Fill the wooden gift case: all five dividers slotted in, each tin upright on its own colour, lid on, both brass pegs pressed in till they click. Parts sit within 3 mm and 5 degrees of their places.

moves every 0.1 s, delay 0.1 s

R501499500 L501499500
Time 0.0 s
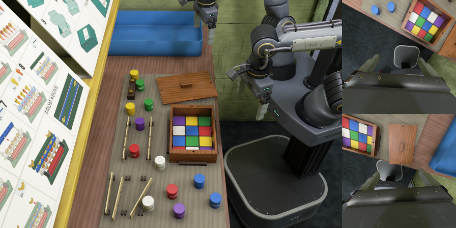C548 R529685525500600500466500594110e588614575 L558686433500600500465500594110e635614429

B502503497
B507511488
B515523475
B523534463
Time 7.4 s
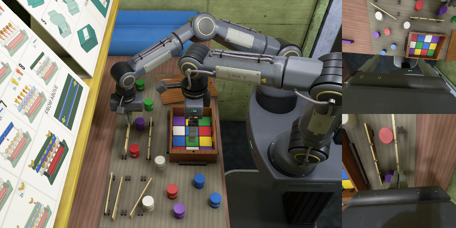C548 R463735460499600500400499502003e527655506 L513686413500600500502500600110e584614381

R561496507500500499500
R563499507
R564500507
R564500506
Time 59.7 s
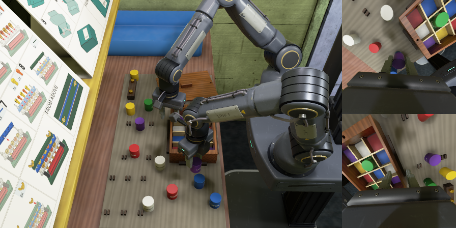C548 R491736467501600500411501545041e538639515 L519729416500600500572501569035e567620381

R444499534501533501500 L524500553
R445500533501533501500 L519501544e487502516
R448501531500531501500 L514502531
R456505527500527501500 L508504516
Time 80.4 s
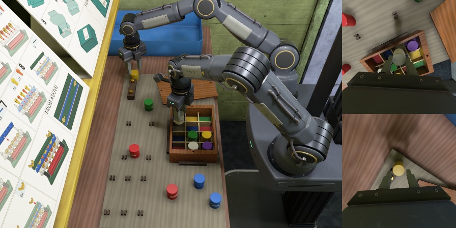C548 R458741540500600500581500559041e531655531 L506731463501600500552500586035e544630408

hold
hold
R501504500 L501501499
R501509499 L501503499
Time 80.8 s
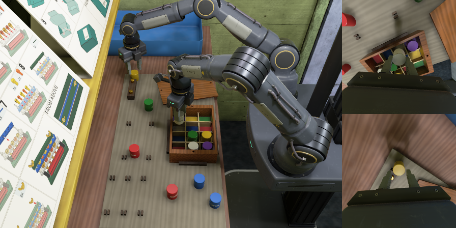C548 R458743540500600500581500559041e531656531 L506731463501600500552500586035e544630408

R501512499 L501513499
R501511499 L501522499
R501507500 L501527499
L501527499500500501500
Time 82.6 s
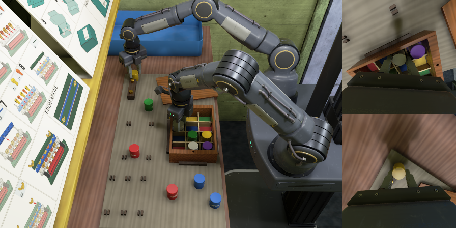C548 R458746540500600500581500559035e530657531 L506745463500600500552500586041e539635412

R510474490 L501481498
R519465481500501500500 L503479495
R529467468499502500500 L508485482
R538478462500502499500 L513494467
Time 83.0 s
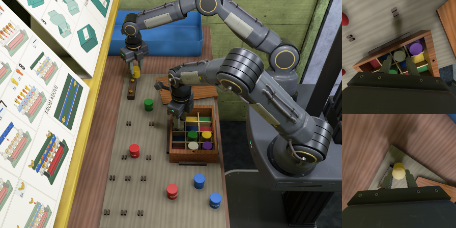C548 R464735533499600500581501558035e537645529 L508737460500600500552500585041e543631408

R543487457500502499500e526465491 L518499453
R544493456500503500500 L521500446
R543496457500503500500 L523500443
R543496456 L523499442
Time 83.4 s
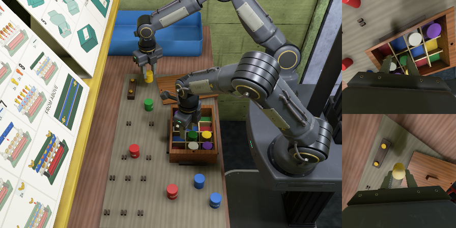C548 R479731517499600500583500555035e548631524 L514737441500600500552500586041e552625394

R542496457500502499500 L523499443
R543496457499503500500 L523500442
R543496457499503500500 L523500442
R544496456500503500500 L523499442
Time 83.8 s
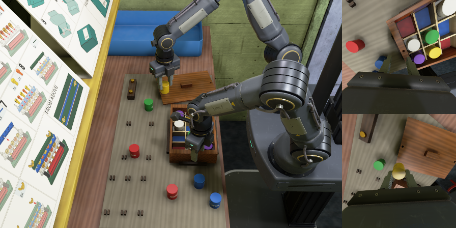C548 R496730499499600500585501552035e557623518 L523737417500600500552500586041e565620381

R543497457500502499500 L522499444
R543497458500502499500 L522500443
R536498465499502500500 L519502452
R528499472499502500500 L516504463
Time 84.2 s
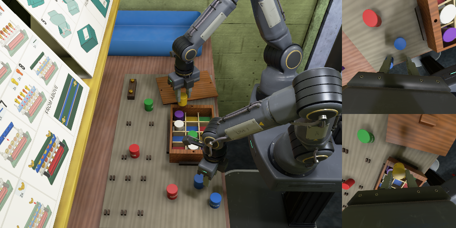C548 R514729481500600501587500550035e564618511 L531737393500600500552500586041e578618374

R516503485 L509509480
R506505494 L504511492
L501508499
R501501501 L501502500
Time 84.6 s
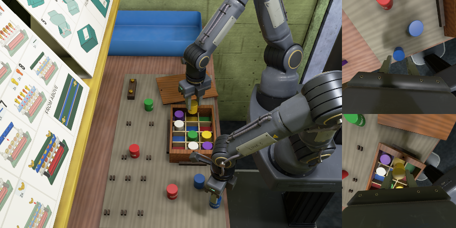C548 R519730474500600500587500548035e564618509 L534741386500600500552500586041e578619372

R502499501
hold
hold
hold
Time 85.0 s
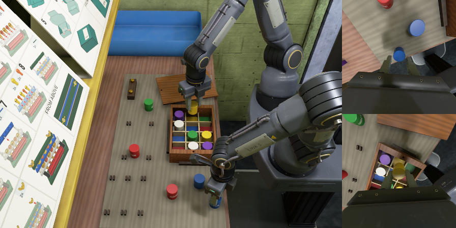C548 R519730475500600500587500549035e564618509 L534741386500600500552500586041e578619372

hold
hold
R501500502
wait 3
R500501500 L501505500
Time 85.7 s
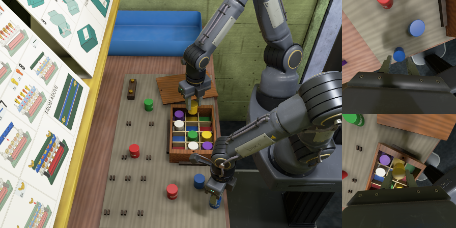C548 R519731475500600500587500549035e564618509 L534741386500600500552500586041e578619372

R500503500 L501510500
R501513500 L501512501
R501522500 L501511501
R501528501 L501507500
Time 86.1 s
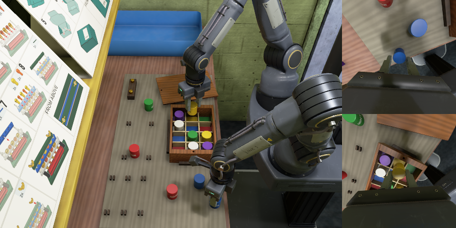C548 R519736475500600500587500549035e561620507 L534746386500600500552500586041e573621372

R501526501 L501502500
R502520501
R501511501e491506498
R501504500e495504501
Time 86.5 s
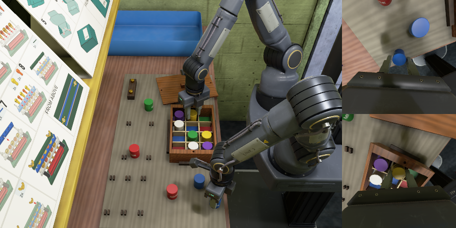C548 R519744475500600500587500548035e556623504 L535747386500600500552500586041e572621372

hold
hold
hold
R501500500500500500510 L500499500500500500460
R501501500500500500506
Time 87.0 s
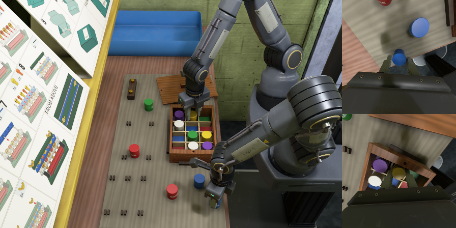C548 R519745475500600500587500548035e555623505 L534747385500600500552500586041e572621372

hold
hold
hold
hold
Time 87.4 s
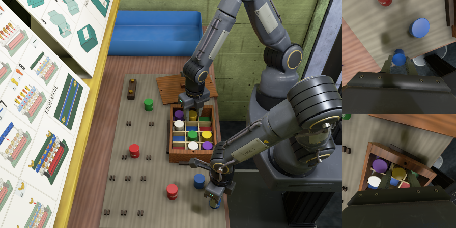C548 R519745475500600500587500548041e555623504 L534747385500600500552500586035e572621372

R501496501 L501497501
R501491501 L501491502
R500481501 L497479509
R500469501500499500500 L491465521
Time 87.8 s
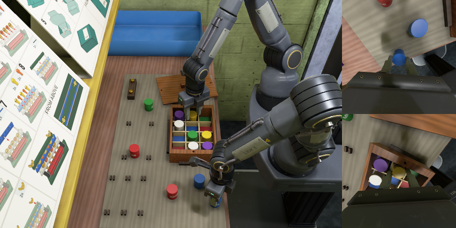C548 R519741475500600500587500549041e558622506 L534743387500600500552500586035e576619372

R494465502500495500500 L485460536
R485472504500487500500 L479465549
R474485508500477500500 L475479555
R463493511500468500500 L473490559500500500500
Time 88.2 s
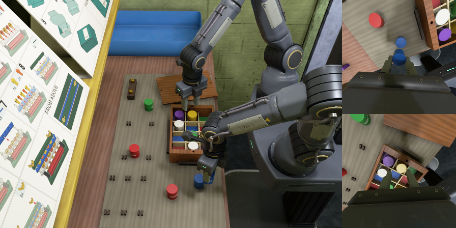C548 R513730476500600500577500563041e561620511 L526729405500600500552500586035e576617377

R458498512500463500500 L473497559e459510518
R457500512500462500500 L475500558e459512521
R457500512500461500500 L475500557
R456500513500461501500 L474499559
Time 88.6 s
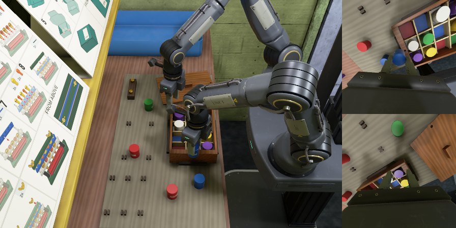C548 R492730482501600500527500596041e550628516 L514729432500600499552500586035e559622386

R460500512500464501500 L476500554
R467500509500470501500 L480501546
R478502506500480500500 L486502532
R490505502500490500500 L494504516
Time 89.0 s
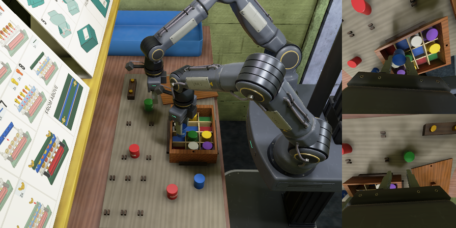C548 R480731486501600500491500600041e542635518 L506730450500600499552500586035e548627399

R498505500 L499505504
R500502499500499501500
hold
R501499500
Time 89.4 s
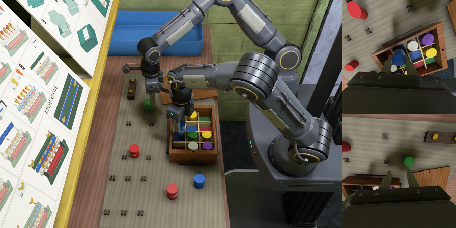C548 R480732486500600500489500599041e541637518 L506731450500600500552500586035e547628400

L501499500
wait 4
R501499499
hold
hold
hold
L501501500
L501503499
L501513499
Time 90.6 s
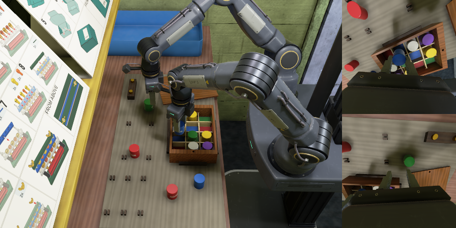C548 R480732486500600500489500599041e541636518 L506731450500600500552500586035e547628400

L501522499
L501528500
L501527500
L501519500
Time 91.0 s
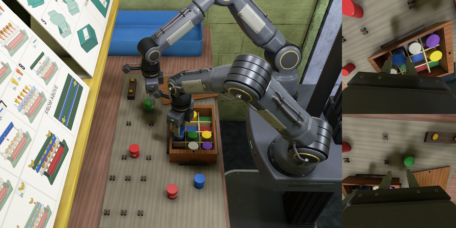C548 R480732486500600500489500599041e541636518 L506741450500600500552500586035e542632403

L501510499
L501504500
L501501500
hold
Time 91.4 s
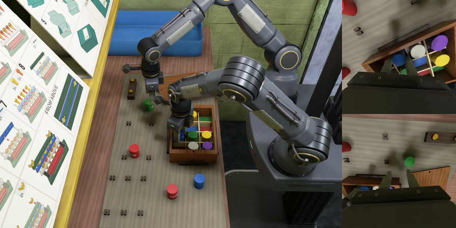C548 R480732486500600500489500599041e541636518 L506745450500600500552500586035e541633404

hold
L501500500500500500510
L501500500500500500506
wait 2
L501496500
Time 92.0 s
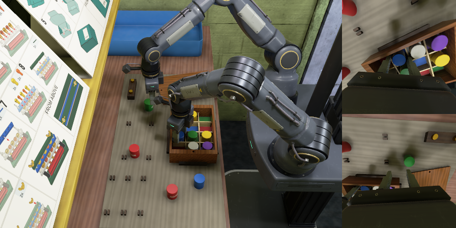C548 R480732486500600500489500599041e541636518 L506745450500600500552500586044e541633404

L501490500
R501499497 L501484500
R499500491 L500480498
R496501478 L499482489
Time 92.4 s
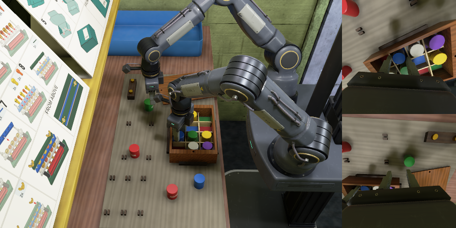C548 R480732485500600500489500599041e541637518 L506741450500600500552500586041e543631402

R491503460 L497490474
R487505446 L496497459
R485506439 L494500447
R486505439 L493500442
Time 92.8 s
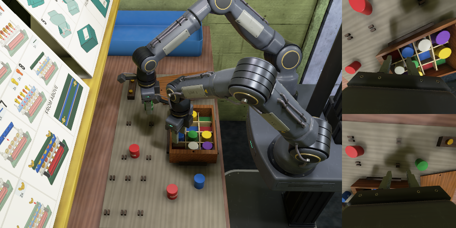C548 R475734468500600500489500599041e534644504 L504737437500600500552500586041e548629392

R486504438 L493499440
R486506441 L493499438
R488509450 L493499439
R492512465 L494501445e509504474
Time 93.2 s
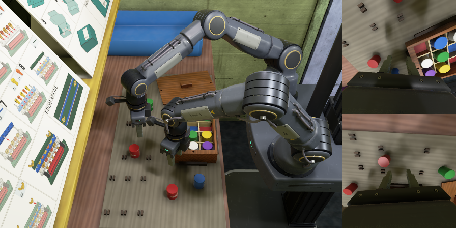C548 R468736443500600500489500599041e529657485 L500737412500600500552500586041e553628380

R496514483500500501500 L495503456
R499511495 L497507470
R500506501 L498510486
L500509497
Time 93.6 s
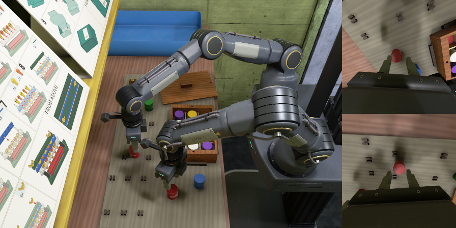C548 R466741436500600500489500599041e528663481 L498740395500600500552500586041e554630374

L501505500
hold
hold
hold
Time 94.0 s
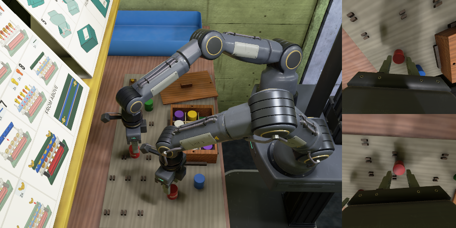C548 R466742436500600500489500599041e528663481 L498741395500600500552500586041e553631374

hold
hold
hold
R501499502 L501499502
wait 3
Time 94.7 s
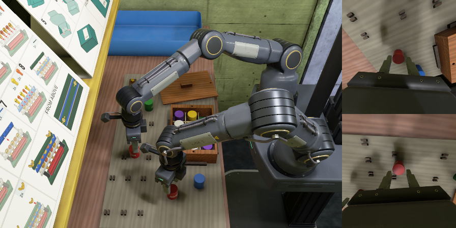C548 R466742436500600500489500599041e528662481 L498741395500600500552500586041e553631374

R501504501
R501509501
R502513502
R501511501
R501506501
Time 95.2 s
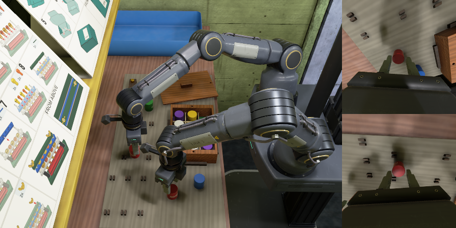C548 R466746436500600500489500599041e527664481 L498741395500600500552500586041e553631374

hold
hold
R501499501
hold
hold
R501499501500500500460
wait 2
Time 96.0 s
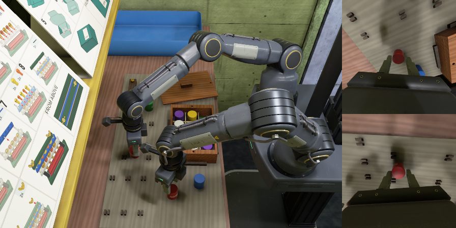C548 R466747437500600500489500599041e527665481 L498741395500600500552500586041e553631374

hold
hold
hold
R501496501
R502491501
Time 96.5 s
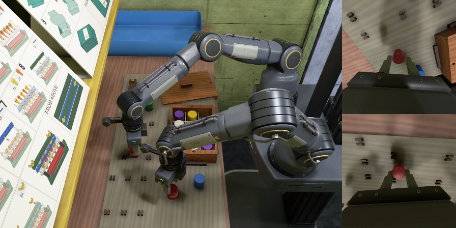C548 R466747436500600500489500599035e527665481 L498741395500600500552500586041e553631374

R508480501500497500500e504487507
R519466502500491500500e508472514
R534463504500484500500
R549470505500478500500
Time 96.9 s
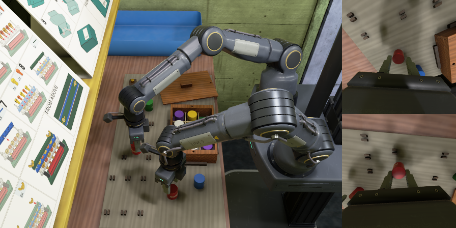C548 R473735437499600500477500597035e531653486 L498741395500600500552500586041e553631374

R559482505500474499500
R561489506500472499500
R556493506500474499500
R548495505500478499500
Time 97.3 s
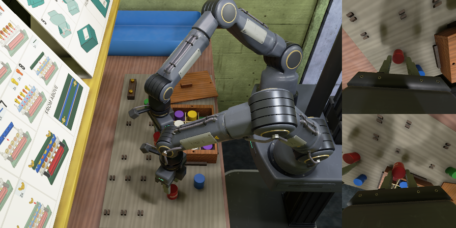C548 R495730438500600500446500584035e540637495 L498741395500600500552500586041e553631374

R534499503500484499500
R518504502
R506505501500497500500 L500499501
hold
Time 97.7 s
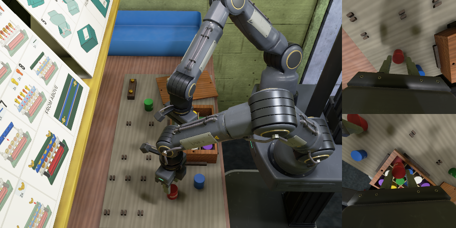C548 R506730439500600500431500572035e543634497 L498741395500600500552500586041e553631374

R501500501500500500500
hold
hold
hold
R501500500 L501503500
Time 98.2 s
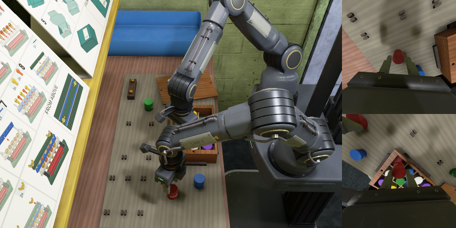C548 R506731439500600500431500572035e543634497 L498741395500600500552500586041e553631374

R500503500 L501507499
R500513500 L502511499
R501522500 L501513500
R501528500 L501509501
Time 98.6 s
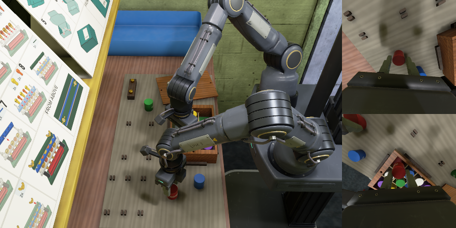C548 R506736439500600500431500572035e541636496 L498746395500600500552500586041e550633374

R501527501
R501519501 L501499501
R501510501
R501504501
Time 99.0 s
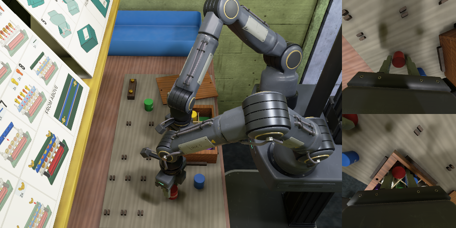C548 R506744439500600500431500572035e538640493 L498747395500600500552500586041e550633374

R501501501
hold
hold
R501500501500500500510 L501499501500500500460
R501500501500500500506
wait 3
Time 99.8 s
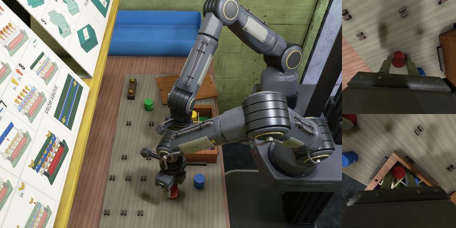C548 R506745439500600500431500572041e538640493 L498747395500600500552500586037e550633374

hold
R501496501
R501490501
R500482501 L501497501
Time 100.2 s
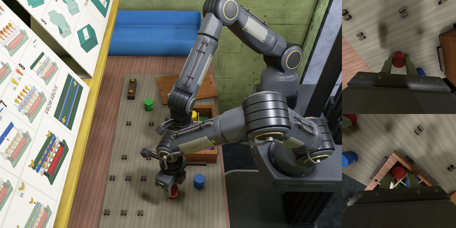C548 R506744439500600500431500572041e539639494 L498747395500600500552500586035e550633374

R499474502 L501492501
R495475511e504493515 L503482507
R487484523 L508468517
R478494537 L514461531
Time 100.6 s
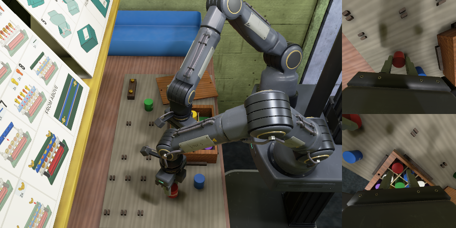C548 R505735441500600500431500572041e541636500 L499742397500600500552500586035e554629375

R473498546 L520464544
R470500551 L524475552
R469500552 L526487554
R469500552 L525495554
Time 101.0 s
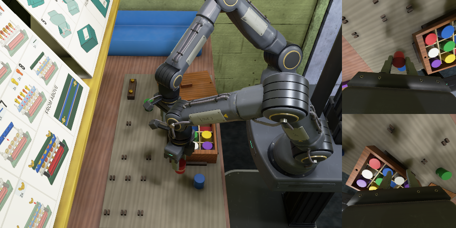C548 R493735461500600500431500572041e540637511 L507729415500600499552501586035e560623382

R468499553 L526499556
R469500553 L526500556
R471499549 L525500553
R475503542 L525499554
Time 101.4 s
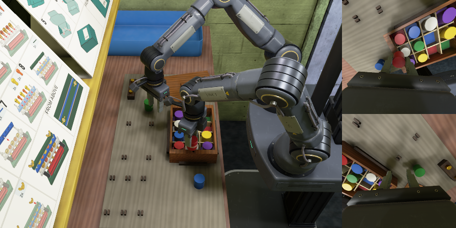C548 R480735483500600500431500572041e539640522 L518729437500600499552501586035e558622392

R482510529 L525499554e489502528
R490516517 L523500549
R497515506 L518501538
R500511501 L513503527
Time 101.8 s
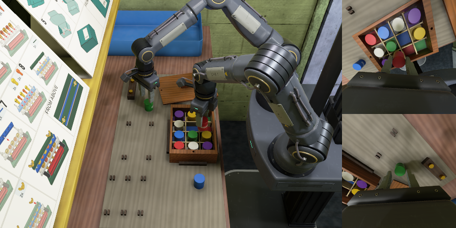C548 R473739494500600500431500572041e536645525 L528729458500600499552500586035e554622404

R501504499 L507505513
L502504503
L501502499
hold
